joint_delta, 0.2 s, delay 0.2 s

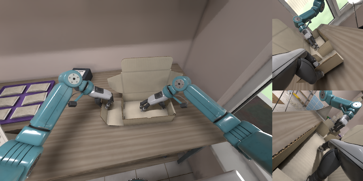R joints 33 33 -29 92 71 -76 -58, 472 -176 14, 6 2 -100, 14 99 3, 96, tips 15 -13 122, 21 106 124, 4 107 125. L joints 48 13 -33 80 62 -88 -53, 506 67 65, 0 1 -100, -3 100 1, 0, tips 16 -33 123, 20 -44 123, 4 -47 124. Torso joints 303. Base. Head -11 48. Camera 145 -15 557, 66 -13 -74, -20 -98 0

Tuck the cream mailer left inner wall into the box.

R497494495482496506491493t499506501i500499501m499494503 L639452342479474447657500t503471487i498518489m501513492 T499 B500500500 E500500
